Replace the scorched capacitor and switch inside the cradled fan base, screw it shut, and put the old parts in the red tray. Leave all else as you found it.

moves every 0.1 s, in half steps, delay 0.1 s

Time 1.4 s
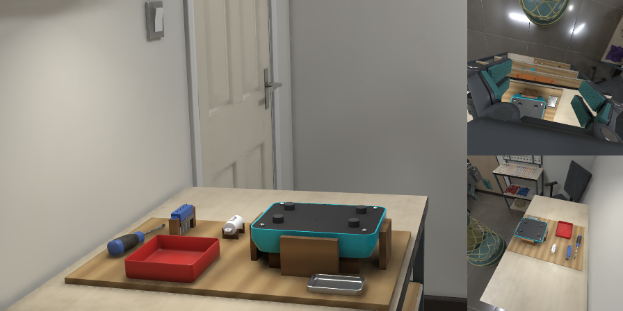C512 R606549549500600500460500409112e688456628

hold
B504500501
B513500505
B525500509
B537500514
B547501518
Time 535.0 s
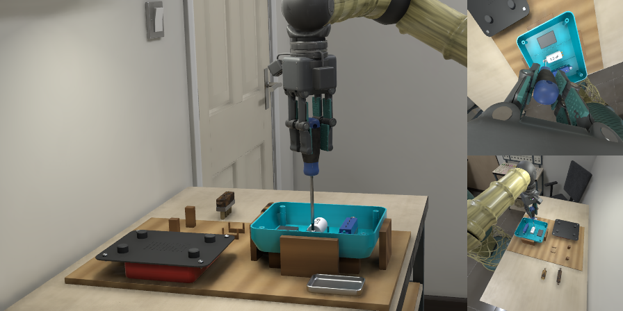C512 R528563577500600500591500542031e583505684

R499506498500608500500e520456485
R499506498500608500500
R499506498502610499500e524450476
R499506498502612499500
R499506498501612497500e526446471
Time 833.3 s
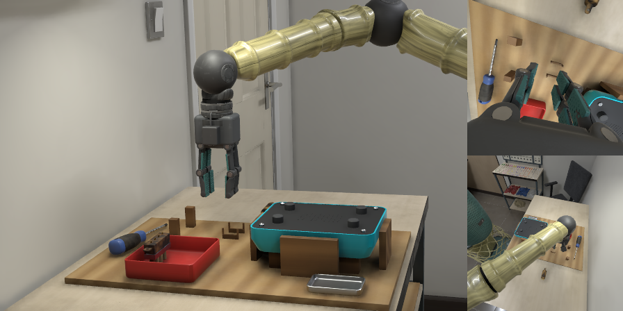C512 R488593627499600500595501470038e583518694

R565500599e579504575
R565500599e583508574
R565500597e583512570
R564506595e582516564
R559514584e574518554
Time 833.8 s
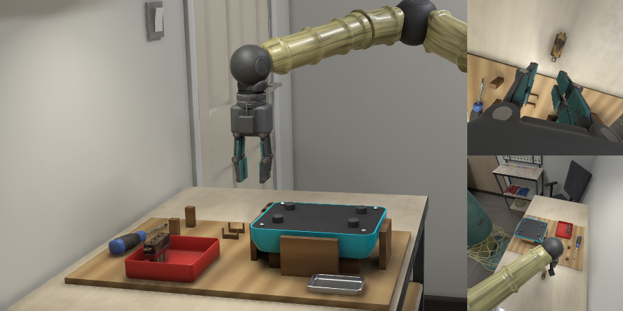C512 R505593654499600500595501470038e605520714

R535528552
R512536519
R501526502
hold
hold
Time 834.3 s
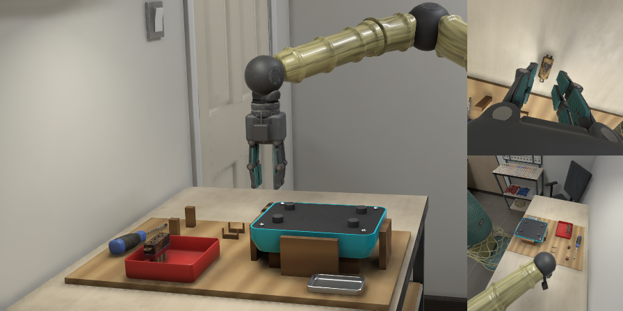C512 R512600663500600501595500470038e615524722

hold
hold
hold
hold
R500516500
R498534501
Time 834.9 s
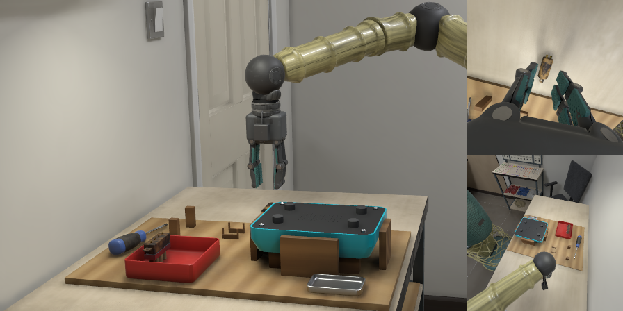C512 R512600664500600501595500470038e615524722

R498548501e493522504
R500552500e491526505
R500546500
R500536500
R502528499
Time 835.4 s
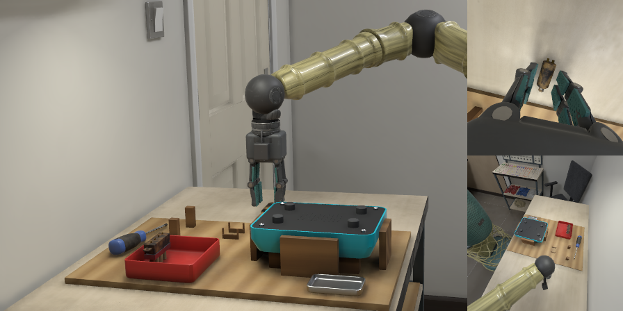C512 R512612664500600501595500470039e613529723

R502518499
R500508500
R499502498
hold
hold
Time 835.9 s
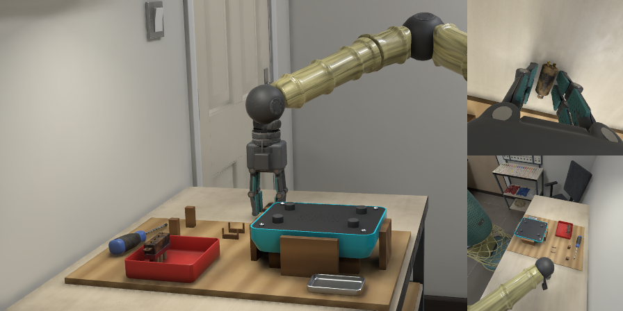C512 R512616664500600501595500470038e612530723

R500498500500500500462
hold
hold
hold
hold
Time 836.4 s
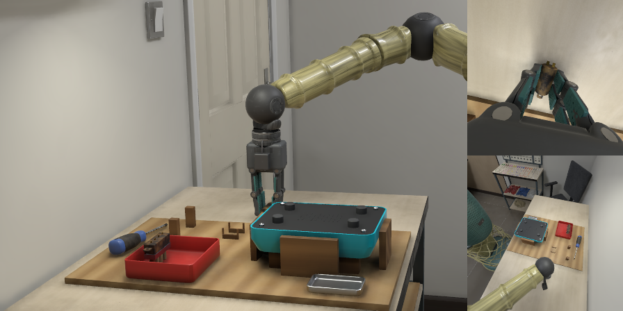C512 R512616664500600501595500470026e612530723

hold
R501486497
R501470497
R499446498e511486501
R497426497e510480499
R494422487
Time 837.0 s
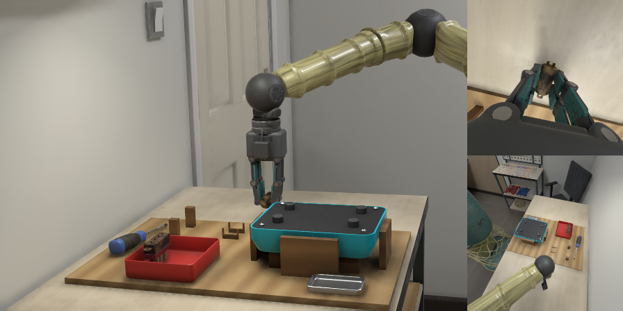C512 R512608664500600501595501470026e613528723

R486430469
R471458436e457474463
R455486407e431484449
R450502396e422486439
R449502394e422488435
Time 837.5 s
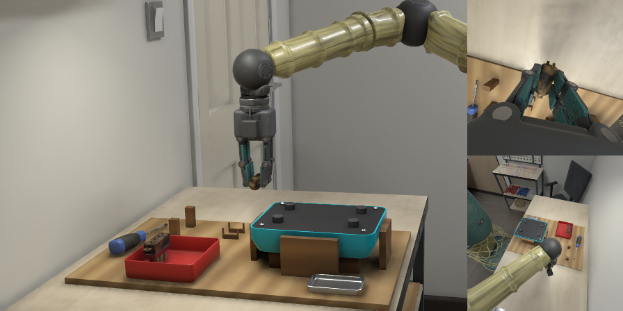C512 R504596648500600501595500470026e605521715

R451500394e425490432
R451500394e429492428
R452500396e433496429
R452500396498502501500e434498425
R451500394e434500420
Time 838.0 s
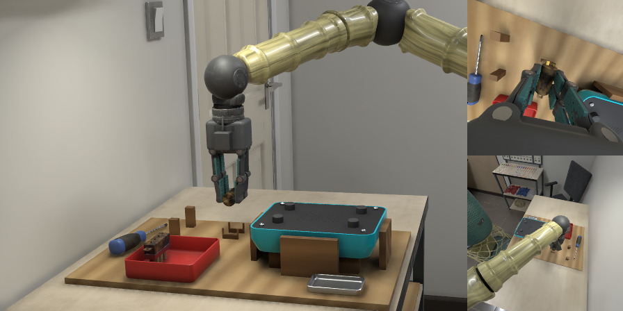C512 R491596620501600501595500470026e584518695

R451500394e438502417
R452500396e441506414
R450500398e444508411
R452502398e447510408
R456510403e450516411
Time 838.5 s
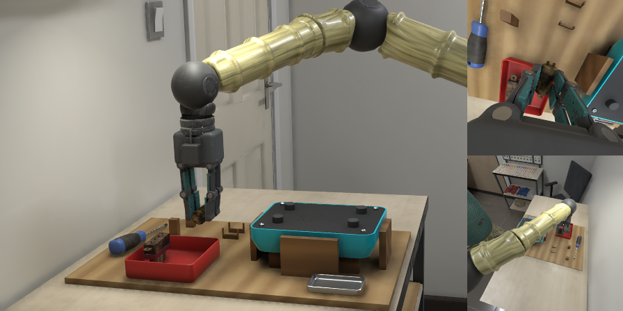C512 R477596591501600501595499469026e567519671

R467536429e463526438
R481558462e475532468
R494564489e485532492
R498550501e492524502
R501532502
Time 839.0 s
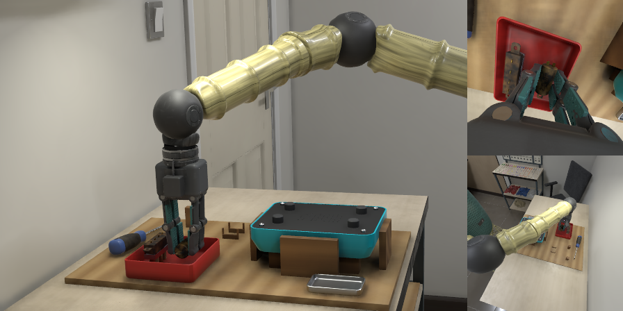C512 R471607578500600501595500469026e558526657

R500518500
hold
hold
hold
R502502499
R502508499
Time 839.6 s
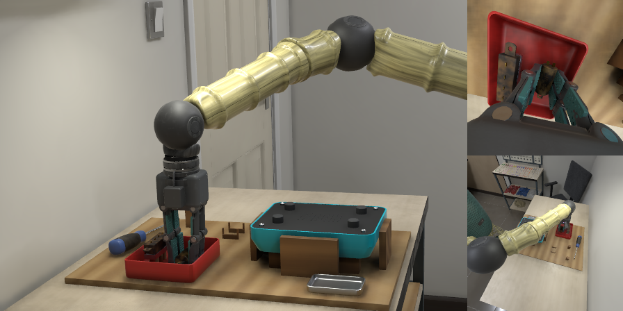C512 R471611578500600500595500469026e557528657

R500510500
R500500500
hold
hold
hold
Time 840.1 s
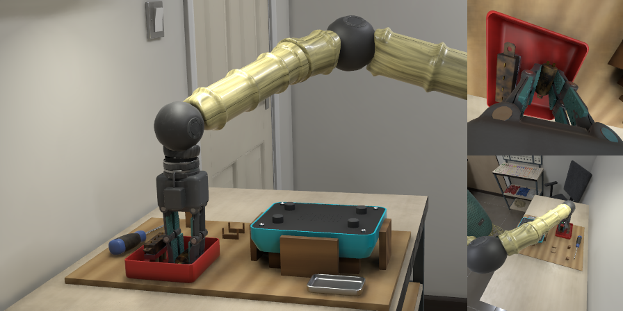C512 R471612578500600500595500469026e557528657

hold
hold
R500500500500500500510
hold
hold
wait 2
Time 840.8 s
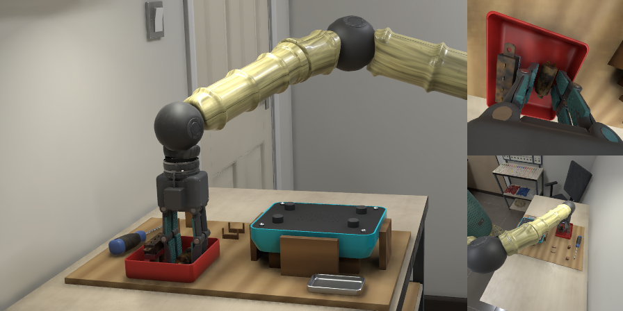C512 R471612578500600500595500469036e557528657

hold
R500488500
R500476500
R500462500
R502454499
R499444498e509478501
R499432498e510474499
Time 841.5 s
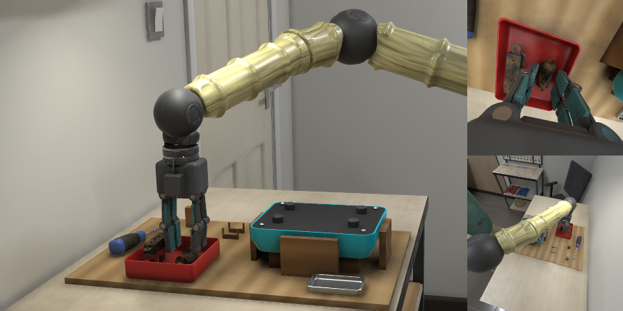C512 R471606578500600500595500469036e558524657

R500422500e511468496
R502418499e513466494
R499414498e512464492
R499416498e511466490
R500430500e510472493
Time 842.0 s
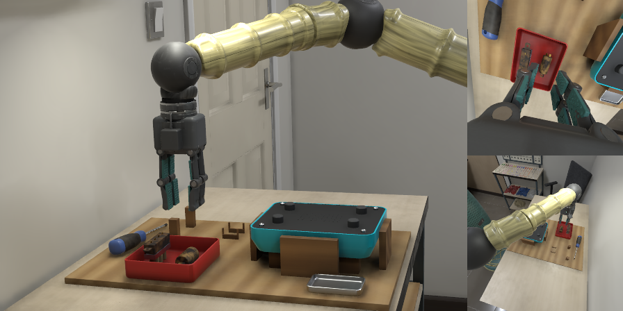C512 R471584578500600500595500469036e562515656

R500452500
R498474501
R499490498
hold
hold
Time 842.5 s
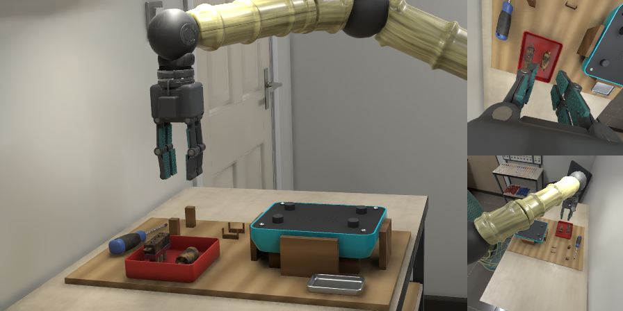C512 R471572578500600500595500469036e563511654

hold
hold
hold
hold
hold
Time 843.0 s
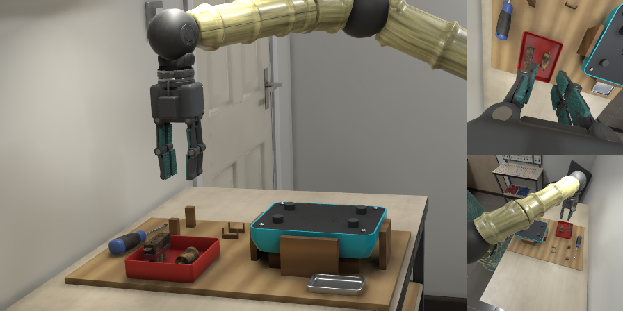C512 R471572578500600500595500469036e563511654

hold
R500500500
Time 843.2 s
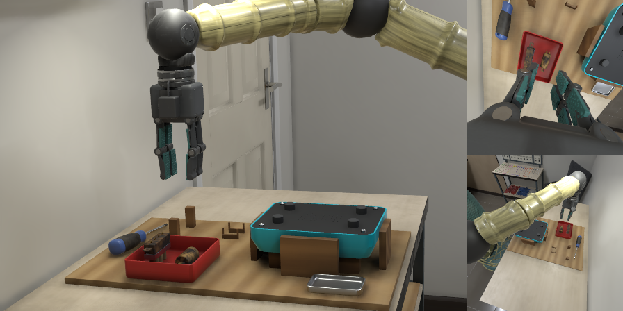C512 R471572578500600500595500469036e563511654

done
